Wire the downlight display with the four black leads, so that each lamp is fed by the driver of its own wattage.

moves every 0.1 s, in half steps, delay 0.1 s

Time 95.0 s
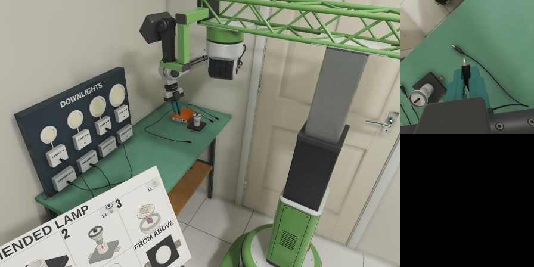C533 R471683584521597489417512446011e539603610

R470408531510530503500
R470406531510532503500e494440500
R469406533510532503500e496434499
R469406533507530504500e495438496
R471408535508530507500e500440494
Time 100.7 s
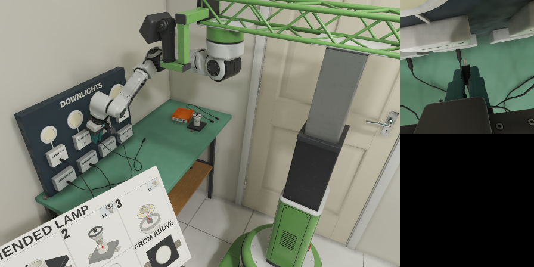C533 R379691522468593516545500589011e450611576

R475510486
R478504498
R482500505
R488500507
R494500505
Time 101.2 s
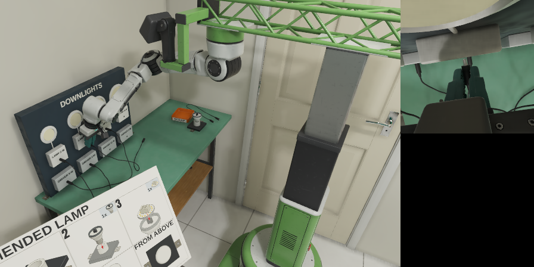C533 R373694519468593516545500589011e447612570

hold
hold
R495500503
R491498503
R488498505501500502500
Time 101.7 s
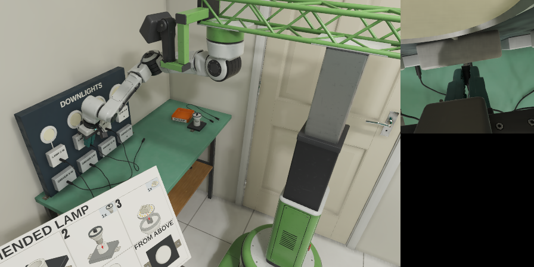C533 R372694520468594516545500589011e447612570

R485498508
R483498508
R483498509501500504500
R483498508
hold
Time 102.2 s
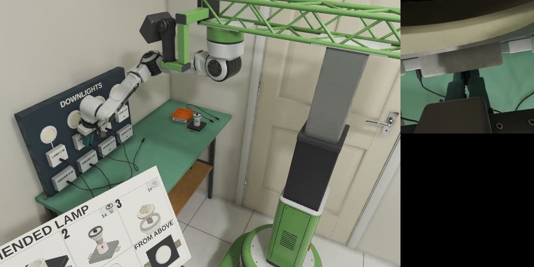C533 R370694521469594516546500589011e446612569

hold
R496498501501500502500
R502500499499500502500e499496502
hold
R502500499
hold
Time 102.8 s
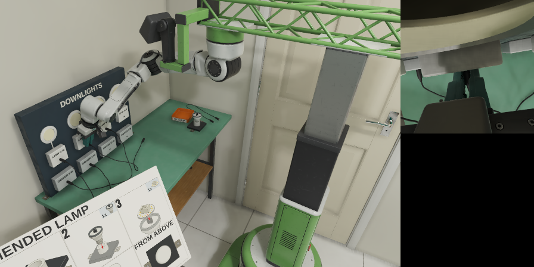C533 R370694521468593516546500589011e446612570

hold
R500500500
R498500501500500500511
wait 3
R501498498500500500506
R505490497
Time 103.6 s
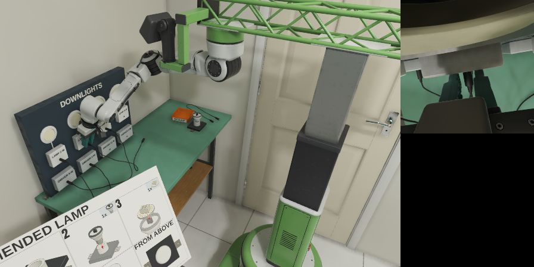C533 R370694521468593516546500589026e446612569

R512480495
R519462493
R526448489499504498500e502466513
R538438484499512498500
R550438486497520497500
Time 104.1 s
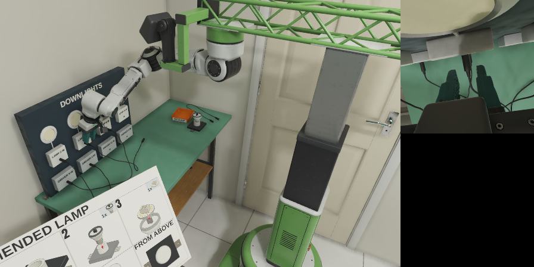C533 R375685519469594516548501588028e447608572

R562456504495530496500
R567478528495536494500e525492535
R564504550495538494500e534502541
R557518569497536495500e545510551
R551522582497536495500e551514553
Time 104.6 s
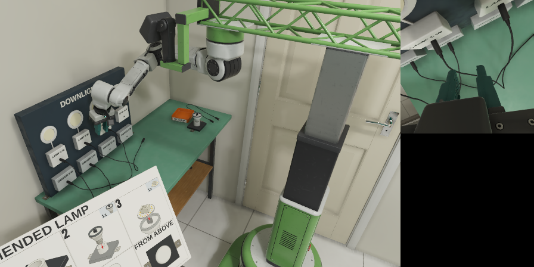C533 R390678525477595521571502571028e452604579

R548516585499536496500e554510551
R548508585499534498500e556504550
R548506583499534498500e559502549
R548508585501534498500e558502544
R548514583501534496500e556508537
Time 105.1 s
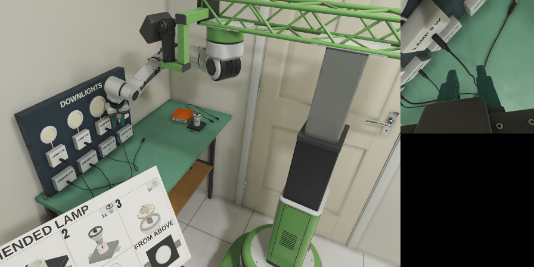C533 R403682547487596525589501545028e467606593

R547522581503536497500e555514533
R544532576502536499500e552516528
R538548570502534499500e544526519
R534560562504534499500e535538510
R531572551504534499500e526544504
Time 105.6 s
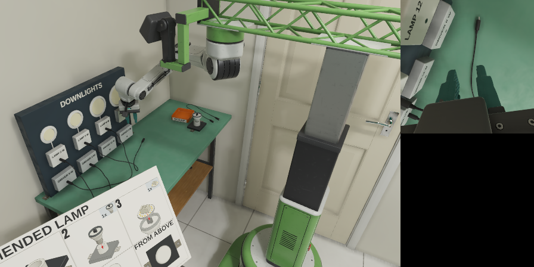C533 R415691567497596529599499514028e481610601

R525578543506534502500e518546497
R522584538506534502500
R519586533506532500500
R515586527506528500500
R510580522506524502500e516572475
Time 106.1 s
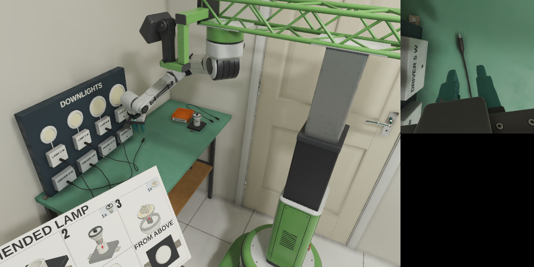C533 R421713578507594533599499484028e486624599

R508562515504516501500e517564478
R505540510502508501500e516548482
R501518504e511526491
hold
hold
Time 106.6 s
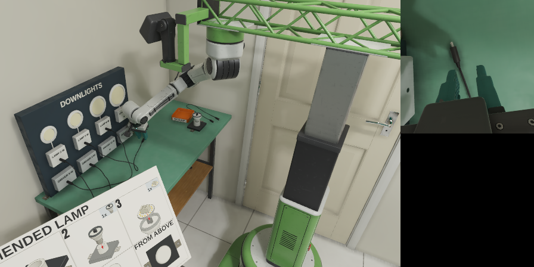C533 R423725581510593534596499474028e489638594

hold
hold
R498506508500496500500
R492514519500492500500
R488522528500490500500
R486528531500488500500
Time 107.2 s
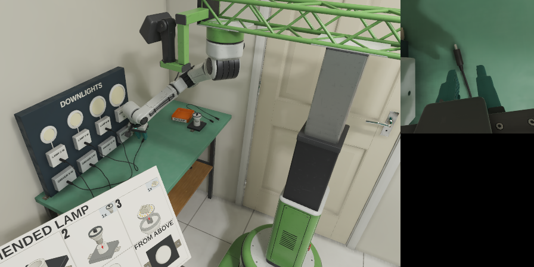C533 R422727583509593535597499477028e489638594

R493528525
R497526516499496502500
R499524510e499504496
R502520509
R502514507
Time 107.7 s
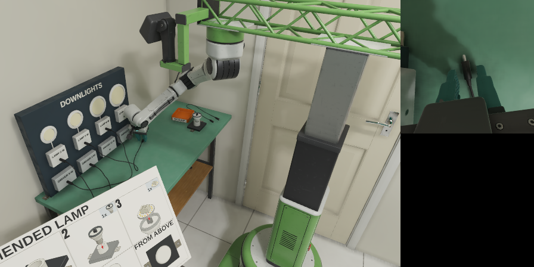C533 R420734588506594535598500482028e489640593

R501512504
hold
R500502500
hold
R501500498500500500472
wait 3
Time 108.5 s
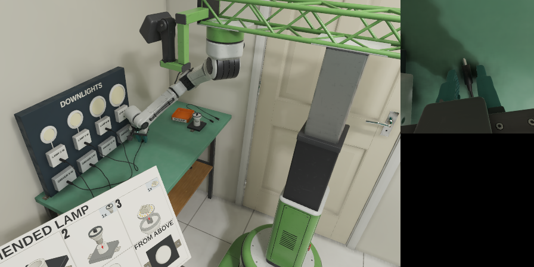C533 R420736589506594535598500482028e488641592

R500500500
hold
hold
hold
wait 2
R502492501
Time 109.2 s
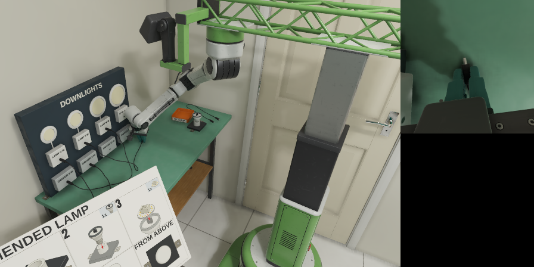C533 R420736589506594535598500482011e488641592

R502484501
R500472500500496500500
R498466499498490499500
R500464500496480499500e506466523
R501468498494470498500e510464524
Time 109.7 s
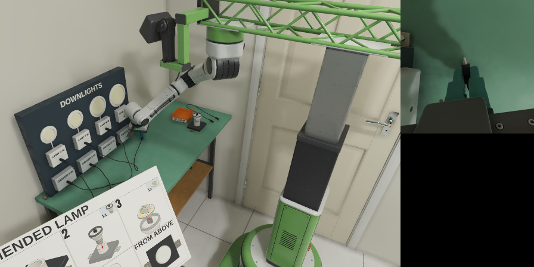C533 R420730589504594534599500487011e490638594

R501472498494462498500e514466523
R501474498494460498500e517468522
R503476497494458498500e518468522
R506478495496458501500e520466523
R509478497498458501500
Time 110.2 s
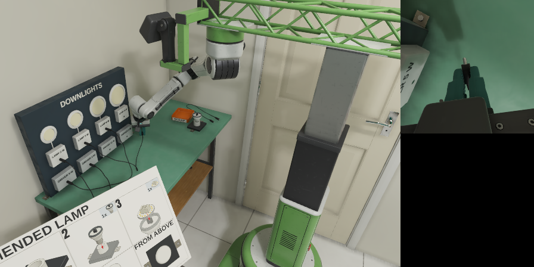C533 R421723588494595530597499523011e494629600

R512480495498458501500
R514480496498458501500
R514482496499458502500
R516482496501458502500e523468515
R515482498501460502500e531478514
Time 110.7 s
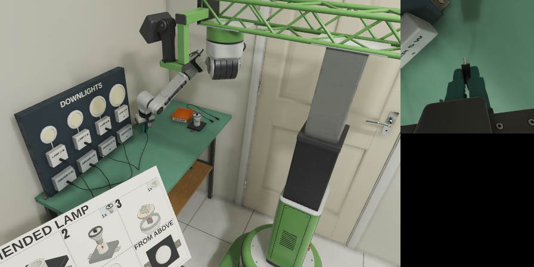C533 R424718587482595524581501558011e501621605

R513482500501460502500e540490512
R508484502503458503500e539494509
R499492504505460506500e525496505
R487500502505464506500e518506501
R476510503503474503500e499516496
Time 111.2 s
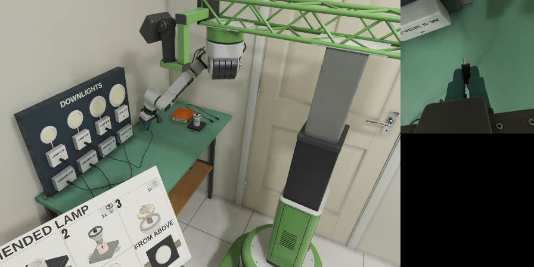C533 R425715587471594518555501584011e509617608

R466518500501484502500e481516492
R462524501
R464524502502498501500
R473518500
R482510499
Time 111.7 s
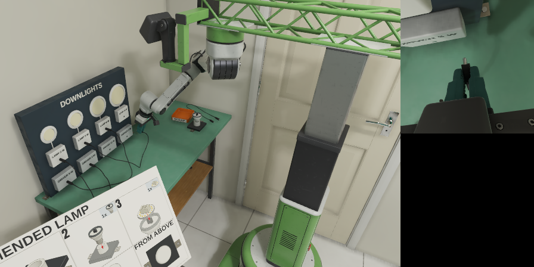C533 R417720588468593516546500589011e505622606

R492504500
hold
hold
hold
R495504494
R488510486
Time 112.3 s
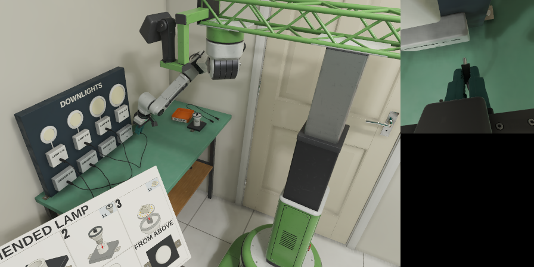C533 R415721588468593517546500589011e502623605

R478516475
R472520469
R471518472e466518482
R472514481e469510485
R477508493
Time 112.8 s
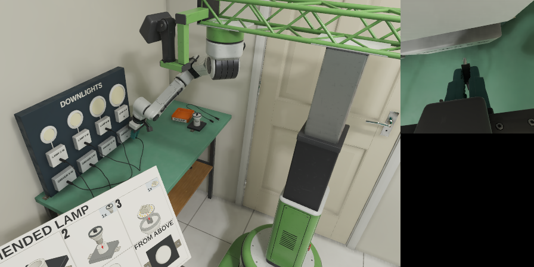C533 R408726582468593517546500589011e496628602

R481502501
R486498506
R490498505
R495500503
hold
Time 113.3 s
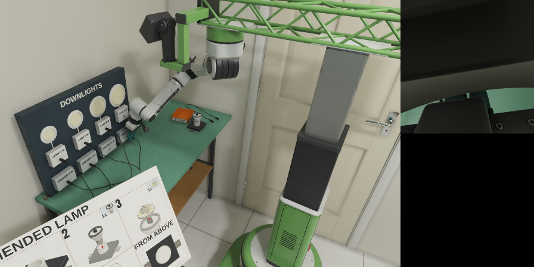C533 R404726582468593516546500589011e492628600

hold
R495500503
R491500503
R488498507
R483498508501500502500
R483496509501500504500
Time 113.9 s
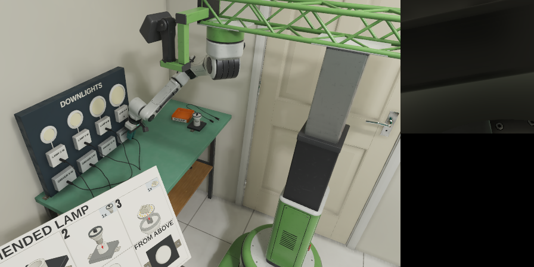C533 R404726582469594516546500589011e491628600

R483496509
R486496506
hold
hold
R495498503
R502500499501498502500
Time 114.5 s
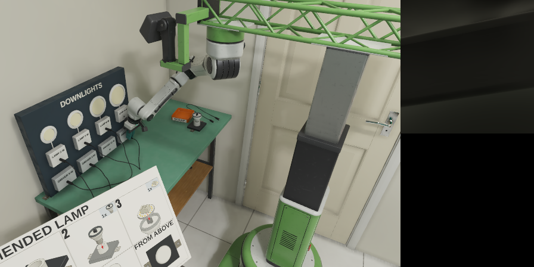C533 R403726583469594516546500589011e490628599

hold
hold
R500500500
R498500499500500500511
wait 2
R498500501
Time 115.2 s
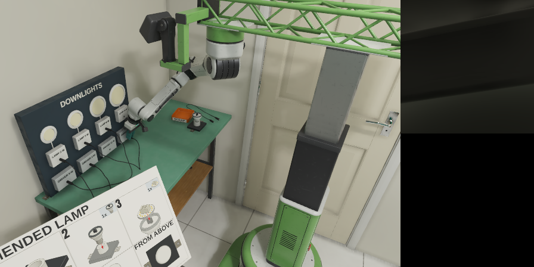C533 R403726583468593517546500589011e491629599

hold
hold
R501498498500500500506
R507490498e500488506
R512480493
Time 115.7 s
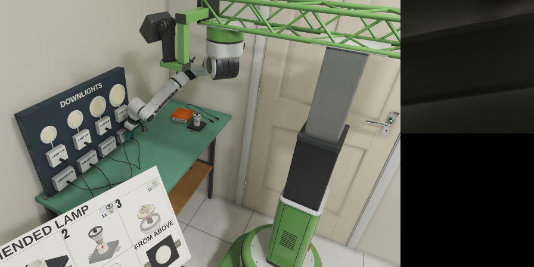C533 R402726583468593516546500589028e490629599

R519464491500498500500
R524450488501496498500
R534438485502488494500
R544430484503478490500e517424528
R555418489503466488500e520396531
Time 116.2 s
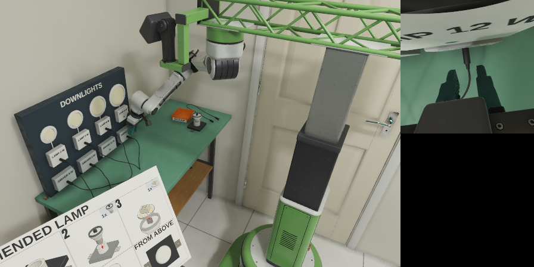C533 R409714580469594515540498592028e494621604

R563410498505458485500e521376527
R564404511505452483500e523360519
R562402525505450483500e527352508
R562402537503450484500e551368505
R564406544501450484500e572398503
